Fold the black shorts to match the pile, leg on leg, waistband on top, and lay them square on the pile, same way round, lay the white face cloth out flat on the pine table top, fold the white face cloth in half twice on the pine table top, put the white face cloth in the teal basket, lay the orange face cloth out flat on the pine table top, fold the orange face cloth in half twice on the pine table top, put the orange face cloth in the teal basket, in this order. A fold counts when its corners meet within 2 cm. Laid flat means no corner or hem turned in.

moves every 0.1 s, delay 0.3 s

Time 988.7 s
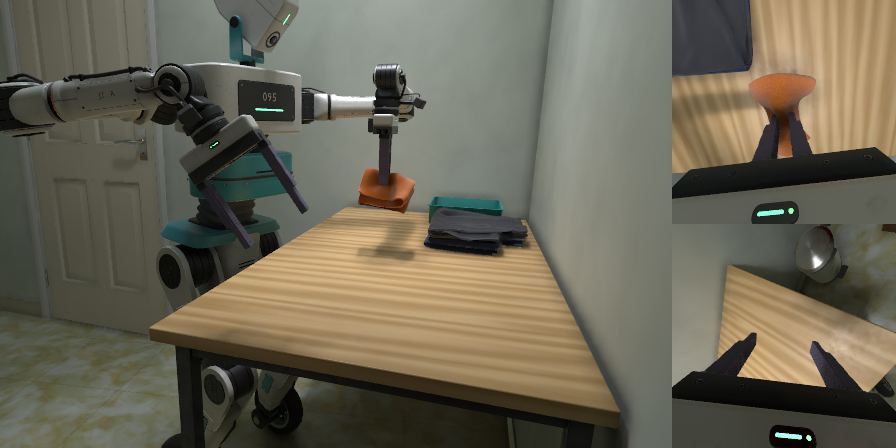C512 R477542429556583496417556507100e367495447 L534537545500600500472500404018e552485615

L516498537501516500500
L516499537501516500500
L516499536500516500500
L517499536501516500500
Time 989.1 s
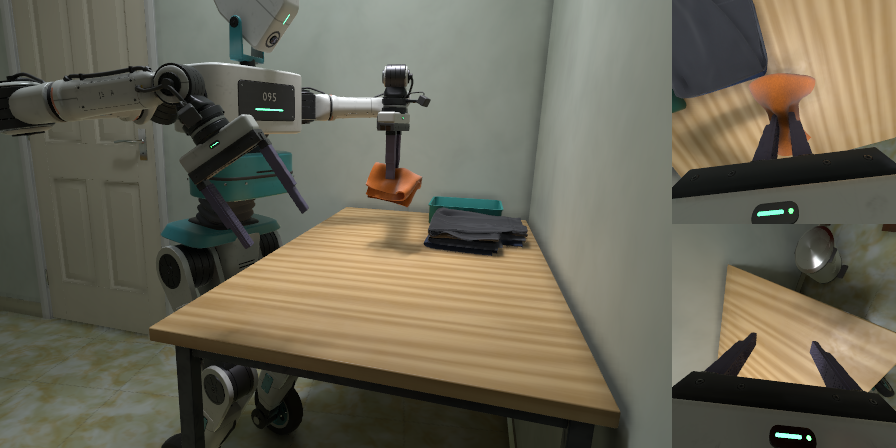C512 R477541429556583496417556507100e367495447 L541536561500600500451500413018e549485632

L518499536501516500500
L519499535501515500500
L519500535500515500500
L520500535500515499500
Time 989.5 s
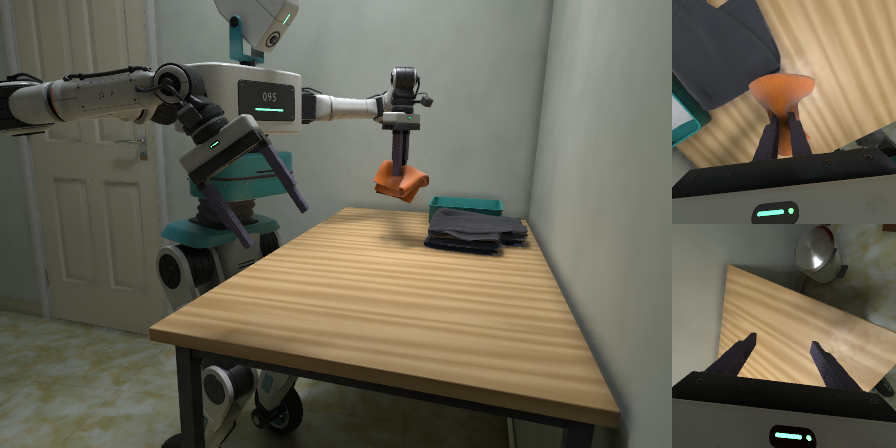C512 R478541429556583496417556507100e367495447 L549535577500600500433500426017e543486648

L521500534501515499500
L522500533501515500500
L523500533500515500500
L524500533500515499500
